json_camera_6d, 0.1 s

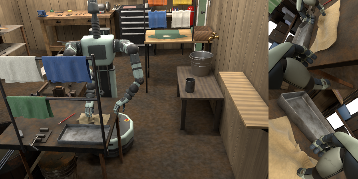R -310 177 1696, 3 91 41, -12 41 -90, 46, tips 13 10 104, 18 69 105, 3 69 105, -11 69 102. L -108 161 1710, -10 91 40, 85 -13 51, 50, tips 13 -8 105, 18 -71 106, 3 -70 105, -11 -72 102. Base. Camera 1724, -4 -88 -47
{"right": {"position": [-0.310, 0.177, 1.696], "rotation": [0.993, 0.020, -0.119, -0.117, 0.410, -0.905], "gripper": 0.046, "thumb": [0.013, 0.010, 0.104], "index": [0.018, 0.069, 0.105], "middle": [0.003, 0.069, 0.105], "ring": [-0.011, 0.069, 0.102]}, "left": {"position": [-0.108, 0.161, 1.710], "rotation": [-0.521, -0.385, 0.762, 0.848, -0.134, 0.513], "gripper": 0.050, "thumb": [0.013, -0.008, 0.105], "index": [0.018, -0.071, 0.106], "middle": [0.003, -0.070, 0.105], "ring": [-0.011, -0.072, 0.102]}, "base": [0.000, 0.000, 0.000]}

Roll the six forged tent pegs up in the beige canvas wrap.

{"right": {"position": [-0.309, 0.175, 1.700], "rotation": [0.993, 0.018, -0.120, -0.116, 0.439, -0.891], "gripper": 0.051, "thumb": [0.013, 0.007, 0.104], "index": [0.018, 0.071, 0.105], "middle": [0.003, 0.072, 0.105], "ring": [-0.011, 0.071, 0.102]}, "left": {"position": [-0.108, 0.161, 1.710], "rotation": [-0.521, -0.385, 0.762, 0.848, -0.134, 0.513], "gripper": 0.050, "thumb": [0.013, -0.008, 0.105], "index": [0.018, -0.071, 0.106], "middle": [0.003, -0.071, 0.105], "ring": [-0.011, -0.072, 0.102]}, "base": [0.000, 0.000, 0.000]}
